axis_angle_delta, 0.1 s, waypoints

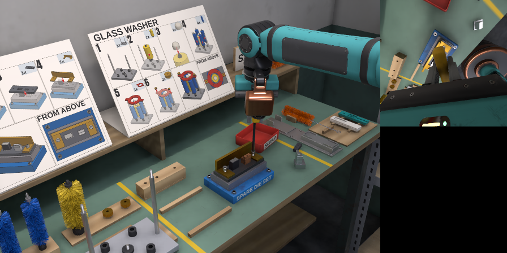R 704 -36 191, 0 0 -100, -67 -75 0, 19. Camera 18 713 749, 69 -53 -50, -62 -78 -4

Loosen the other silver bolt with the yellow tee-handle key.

position: 0.0 0.0 1.7; rotation: 0.76 -0.38 -0.53 0.4; gripper: 0.0
